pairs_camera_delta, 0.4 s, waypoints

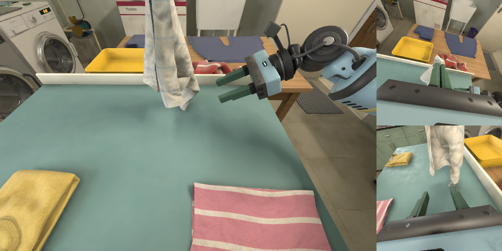R 89 -94 399, -87 29 40, 0 -80 60, 53. L -59 -278 221, 0 -25 97, 100 1 0, 2. Base. Head 0 48. Camera 1149, 0 -67 -74

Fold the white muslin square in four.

R: position x=-40 y=+7 z=-8 rotation rx=-3.7 ry=-7.2 rz=+5.3 grip=-7 | L: position x=+0 y=+0 z=+0 rotation rx=+0.0 ry=+0.0 rz=+0.1 grip=-2
